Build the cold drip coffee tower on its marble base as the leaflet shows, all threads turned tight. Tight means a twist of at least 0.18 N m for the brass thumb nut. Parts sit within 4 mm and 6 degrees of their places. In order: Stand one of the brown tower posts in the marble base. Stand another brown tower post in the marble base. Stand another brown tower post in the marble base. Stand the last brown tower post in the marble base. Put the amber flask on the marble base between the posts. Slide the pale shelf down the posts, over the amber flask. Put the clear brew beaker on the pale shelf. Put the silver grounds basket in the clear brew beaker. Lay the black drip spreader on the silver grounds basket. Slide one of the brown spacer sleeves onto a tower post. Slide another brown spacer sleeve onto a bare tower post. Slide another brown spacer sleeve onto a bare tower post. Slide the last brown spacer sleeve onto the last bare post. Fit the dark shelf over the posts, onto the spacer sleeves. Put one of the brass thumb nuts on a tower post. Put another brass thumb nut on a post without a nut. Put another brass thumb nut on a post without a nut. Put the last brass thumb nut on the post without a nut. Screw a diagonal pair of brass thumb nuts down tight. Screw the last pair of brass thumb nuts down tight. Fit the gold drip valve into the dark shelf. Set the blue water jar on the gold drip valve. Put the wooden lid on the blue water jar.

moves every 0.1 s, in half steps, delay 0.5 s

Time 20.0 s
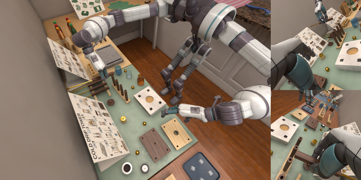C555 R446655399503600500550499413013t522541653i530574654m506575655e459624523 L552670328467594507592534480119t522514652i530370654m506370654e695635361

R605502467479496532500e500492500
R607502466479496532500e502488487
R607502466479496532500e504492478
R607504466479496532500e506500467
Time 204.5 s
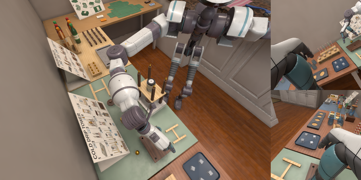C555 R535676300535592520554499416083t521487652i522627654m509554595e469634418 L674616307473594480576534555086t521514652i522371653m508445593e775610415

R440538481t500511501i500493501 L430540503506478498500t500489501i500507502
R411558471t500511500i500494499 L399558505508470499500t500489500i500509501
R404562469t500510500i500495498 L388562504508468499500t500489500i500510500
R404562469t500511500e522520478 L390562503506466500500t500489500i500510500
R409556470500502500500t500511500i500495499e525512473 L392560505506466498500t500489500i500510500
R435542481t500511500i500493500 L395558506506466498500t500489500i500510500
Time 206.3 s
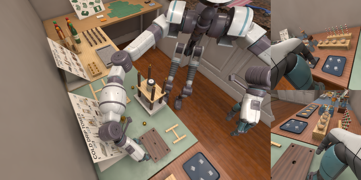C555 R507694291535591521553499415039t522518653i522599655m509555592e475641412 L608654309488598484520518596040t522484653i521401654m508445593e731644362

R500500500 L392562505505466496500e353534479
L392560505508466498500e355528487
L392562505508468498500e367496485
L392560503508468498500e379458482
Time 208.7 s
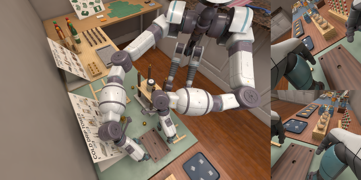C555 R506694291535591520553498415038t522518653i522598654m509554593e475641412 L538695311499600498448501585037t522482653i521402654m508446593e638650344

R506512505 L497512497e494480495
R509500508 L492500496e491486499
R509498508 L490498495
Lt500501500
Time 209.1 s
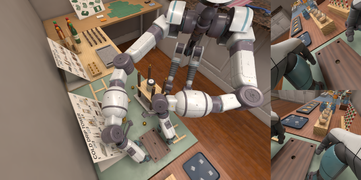C555 R508705290535591521554499416038t522518653i522598654m509555593e478646411 L539706311500600498447501585037t522482653i521402654m508446593e639647343

hold
hold
hold
R507502502 L495500497t503501501
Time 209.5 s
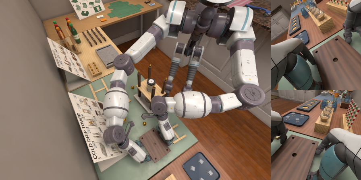C555 R509708291534592521554499416038t521518653i522598654m509555593e478647411 L538709311500600498447501585037t521482653i521402654m508446593e638644342

Rt503500500
hold
L495500497t504501500
Rt504500501
Lt505501500i501500501
Rt505500501i501500501
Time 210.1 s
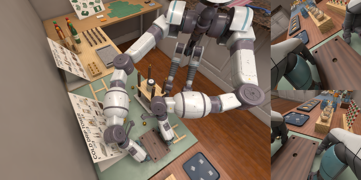C555 R509708291534592521554499416038t520518653i521598654m509555593e477647412 L538709310500600498447501584038t520482653i521402654m508446593e637644342

R508486504 L496482499
R510456505 L496454501t506501500e500470494
R515426508t506500500 L502424506e503426484
R521408514 L510406512i502501499e509388481
R528404521 L516400516t506501500e512364484
R529404520t507500500 L517400515e508354491
R529406520 L516402516e506352500
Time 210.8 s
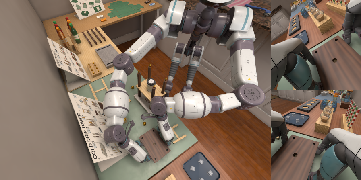C555 R509707291534592521553499415038t520518654i521598655m509555593e477647412 L538708310500600498447501585038t520482653i521402655m508446593e637643342

R529408520501498497500t508500500i502500499 L516404516t506501501e507356508
R529404520e488476508 L516400516e512376513
R530404522e487460511 L518402517i502500501e514388519
R531404524e485450511 L518400517e515400520
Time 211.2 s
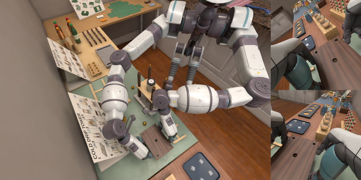C555 R511691293534592521554499416038t520518653i521598655m509554593e472640415 L540692312499600498447502585038t521482653i521402654m508446593e639625339

R529398526t508501500i501501500e483446514 L517398520e513390527
R529404531e486460515 L513400527t507500500e513406527
R524406536i501501501e485462517 L508404533e512426524
R518416543e481466525 L504414539e506434525
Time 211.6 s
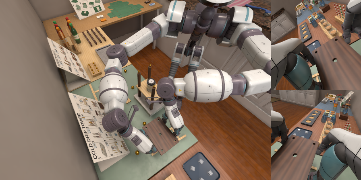C555 R515672297534592520554499416038t520517653i521598654m509555593e468633418 L544674316499600498447501585038t521482653i521402654m508446593e642597340

R516426550t508501501e478470530 L501424544e498424534
R511434555501498497500e475474535 L495430552500498500500e492430534
R507440563 L492438561t507501500e488450527
R503448570 L488448567i501501500e482464522
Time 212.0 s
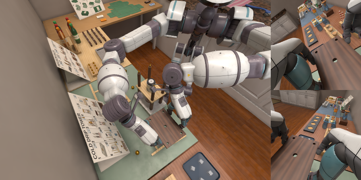C555 R519653301534592521554499416038t521517653i521598654m509555593e465624420 L548655320499600498447501584038t521482654i521402655m508446593e646577344

R499458578502498499500 L486458574
R495466585 L482466581502498499500
R492474595 L478474591
R490482600501498497500e464498585 L474482598t507501500e453476523
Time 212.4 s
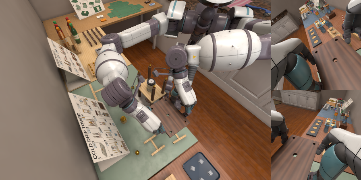C555 R521638310534592521554499416038t521518653i521598655m509555593e461618426 L550639329499600498446501584038t521482653i521401655m508446593e648563350

R486488603e465498589 L472488599499498498500e450476526
R486492603e469500589 L472492599e446478528
R488498600502498499500t509501500e473504588 L474498596502498499500i502501499e445486526
R487496598e476502591 L473494594
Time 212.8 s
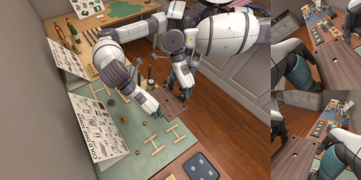C555 R519630325533592521555499417038t521518653i521598655m509555593e455615437 L548631344499600498445501584038t521482653i521402655m508446593e645557354

R487496598504498499500e480502590 L475496594
R488496600503498497500e483502593 L474496596500498500500
R488496600t509501500e487502592 L474496596i502501501
R485498599502498499500e490500595 L474496596502498499500
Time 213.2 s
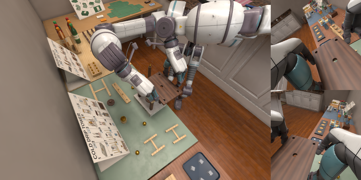C555 R515627344533592521556498417038t521518654i521598655m509555593e448615454 L544628364500600497444502583038t521482653i521402655m508446593e636553358

R485496599502498499500e495496596 L473494594502498499500
R487494598 L473494594t506501501
R487498598t509501500 L475496594500498500500
R492498580502498499500i501501500 L480496576
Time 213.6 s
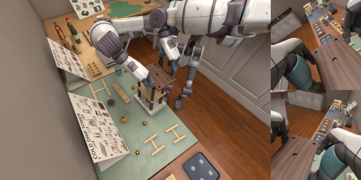C555 R511626362533592522557499418038t521518653i521598655m509555593e444615472 L539628383499600498444501583038t521482653i521402654m508446593e625549364

R497498545 L485496540i501501500
R504500513 Lt506501500
R508504498504500499500
hold
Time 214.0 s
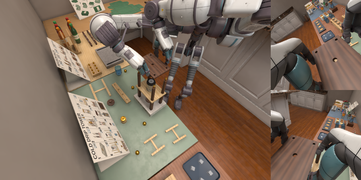C555 R507626381533592522558498419038t521517653i522598655m509555593e442615491 L535627402500600498443502582038t522482653i522402655m508446593e614546372

hold
hold
R507502477t509502500 L497502470
R509506443 L498506435
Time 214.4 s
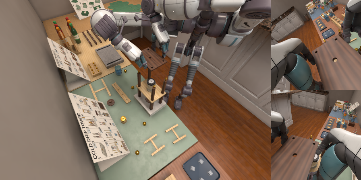C555 R505625392533592522559498419038t521517653i522598655m509555593e443615501 L533626413500600498442502581038t522482654i522402655m508446593e608545377

R512512419502502499500 L501508411i501500501
R513512416i500501500e499500425 L501508410
R511510423 L501508416500502500500t506501500
R511508436 L500508427i501501500
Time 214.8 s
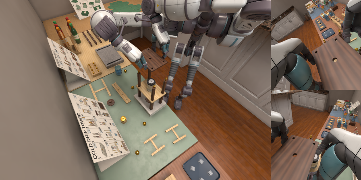C555 R505625391533592523559499419038t521517653i522598655m509555593e443615501 L533626412500600498442501581038t522482653i521402654m508446593e608545377

R510514459 L498512453
R507518483 L497516478
R506514500t508501501 L494514495t506501500
R506506506499502498500
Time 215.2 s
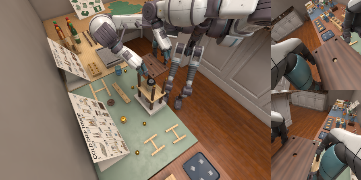C555 R506627378533591524559499419038t522518653i522598655m509555593e442616488 L534628398500600499442501582038t521482653i521401655m508446593e614548371

Li502501499
hold
R507500502
Rt508502500i501500500
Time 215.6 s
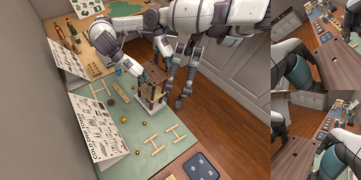C555 R507630368533591523559499419038t522518653i521598654m509555593e443617478 L535631388501600499443501582038t521482653i521402655m508446593e618551366

hold
hold
R506502500 L494500495i502501501
R508504498 L496502493500498500500
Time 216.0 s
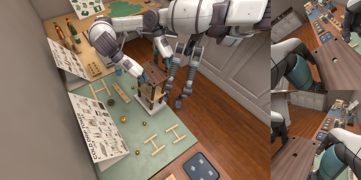C555 R507630368534591523559499419039t521517654i521598654m509555593e443617479 L535631389501600499443502582038t521482653i521402654m508446593e618551366

R508508498502500499500 L496508493
R508512499 L494510495t505501500
R507510502500500500500 L495508497i501501500
Rt507502500 L495502497
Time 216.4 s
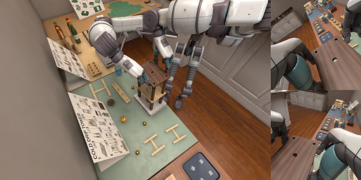C555 R507630368534591523559499419038t521517653i521598654m509555593e443617479 L534631389501600499443502582038t521482653i521402654m508446593e618551366

Rt507502499i502501501 Lt505501501
hold
Lt504501501
Rt507502500
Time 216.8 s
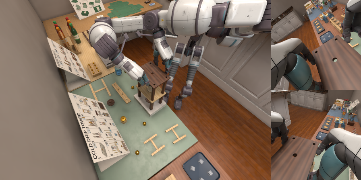C555 R507632367534591524559499419038t521517653i521598654m509555593e443618478 L535633388501600499442501582038t521482653i522402655m508446593e617552366

R506504505 L495502497t504501500
R506508505t506502501 L494506500
R506514505i501500500 L494512500
R506516505 L495516497
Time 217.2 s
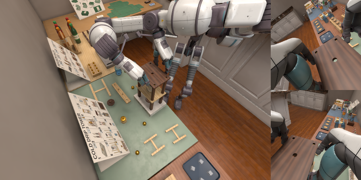C555 R507632368533591523559499419038t521518653i522599655m509555593e443618478 L535633388501600499442501581038t521482653i521402655m508446593e617552366

R506512505 L494512495t504501500
Rt506502500
Ri500500499 L495500497
R508500504
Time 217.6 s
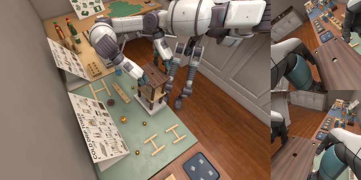C555 R507633368533591523559499419038t521518653i522598655m509555593e443618479 L534634388501600499442501581038t521482653i521402655m508446593e617553365

Rt506502500
hold
R505504503t506502500i501500501 L495502497
R505508503 L495508497e499498503
